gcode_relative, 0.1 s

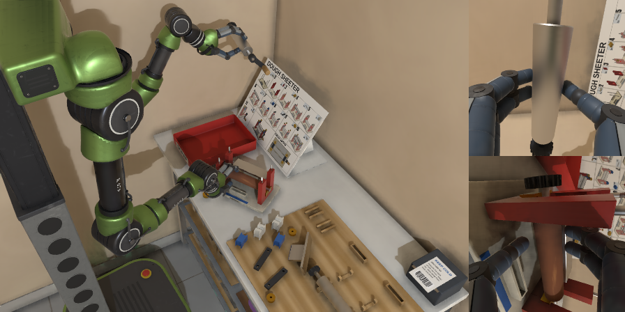R 500 -57 66, 81 38 -44, 40 18 90, 42, tips 0 -30 145, 12 29 147, -12 29 146. L 658 122 480, 95 -25 -17, -17 4 -98, 29, tips 0 24 144, 12 -22 146, -12 -22 146. Base. Camera -94 -996 1223, 39 61 -69, 84 -55 0

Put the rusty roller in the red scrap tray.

T1 G91 G1 X1.5 Y1.1 Z-0.1 A0.0 B0.0 C0.0 S42.4
T2 G91 G1 X0.0 Y0.0 Z0.0 A0.0 B0.0 C0.0 S14.0
